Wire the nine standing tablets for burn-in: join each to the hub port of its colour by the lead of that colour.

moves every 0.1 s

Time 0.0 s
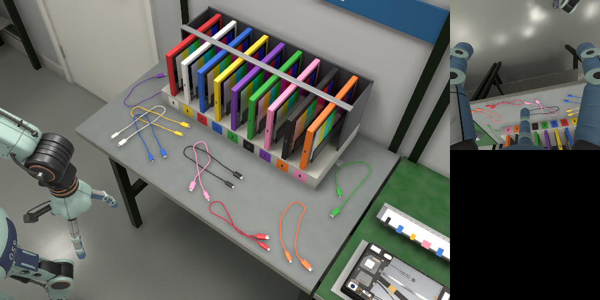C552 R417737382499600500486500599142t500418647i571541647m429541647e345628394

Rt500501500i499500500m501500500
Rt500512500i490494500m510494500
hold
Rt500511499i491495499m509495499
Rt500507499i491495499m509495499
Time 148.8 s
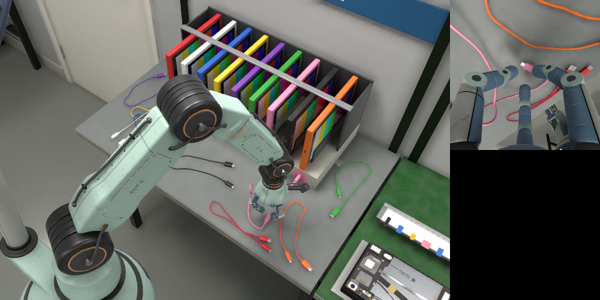C552 R533790422500600503450502413022t500482646i516509647m482510646e485659400

R500488495510499501500t500504500i495498500m504498500
R501488493512498500500t500503500i497499500m504498500
R501491492513498499500m504498500
R500495492512498499500t500503499i495497498m504498498
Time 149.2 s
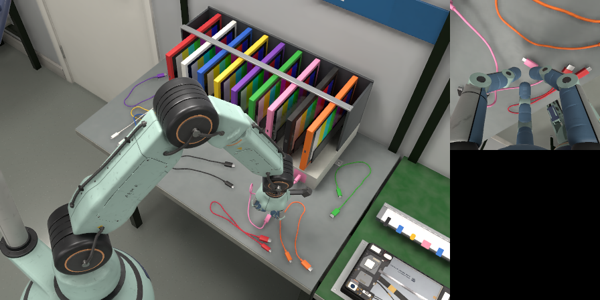C552 R533786420500598520452518414014t500485646i513508647m486508646e484654393

R499498492512499498500t500501500i499499500m502499500
R499498493512499497500
R498499493511499497500t500499501
R498500493511499497500
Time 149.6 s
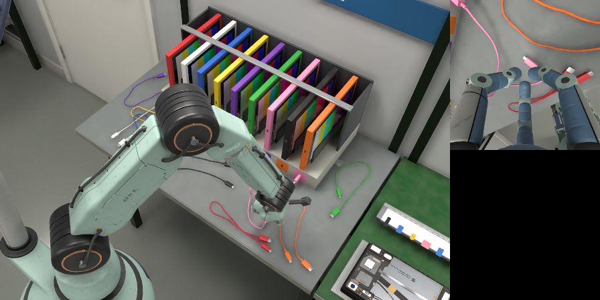C552 R533785417503593537454534418013t500485647i512507647m487507646e485653387

R498500494510499496500
R497501494510500494500
R496501494510500493500
R496502494510501493500
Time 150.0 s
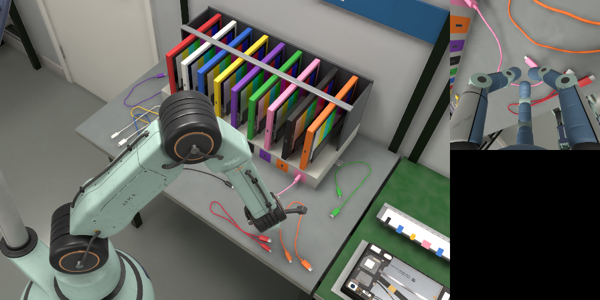C552 R531785415511586550458550424013t500485647i512507647m487507646e487653383

R495502494510501492500
R495503494510501491500
R494503494509502490500
R494504495508503489500
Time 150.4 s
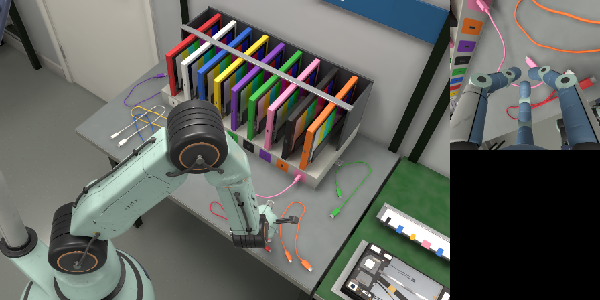C552 R530786413524575561464565434013t500485647i512507647m487507646e490655379

R495503496507503490500
R496504497504502492500
R498512499502501496500
R499520501
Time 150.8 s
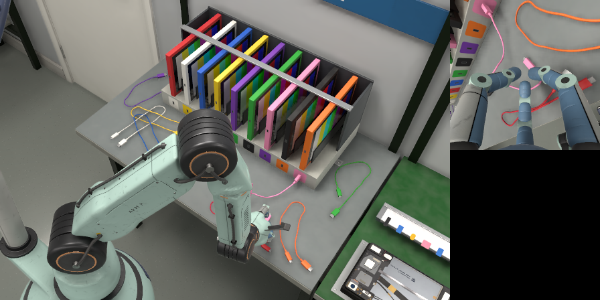C552 R528790412533569564468572438013t500485647i512507647m487507646e495659378

R501519501
R501514501
R500507500
hold
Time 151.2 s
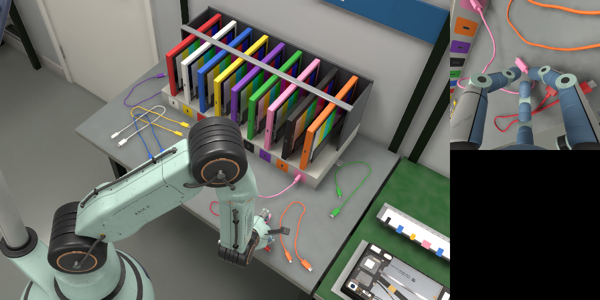C552 R529795412532569564468572439013t500485647i512507647m487507646e499665378

hold
hold
Rt500496500
hold
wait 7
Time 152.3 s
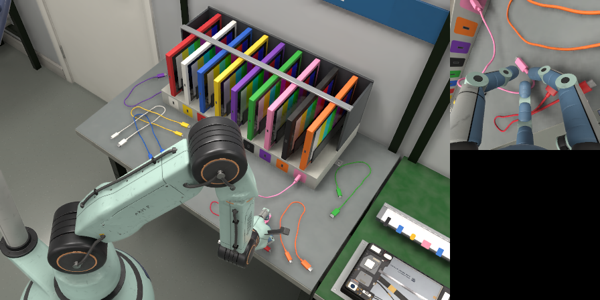C552 R529795412532569564468572439015t500481647i512507647m487507646e499665378

R501500502
R501501504
R502501505
R502501505
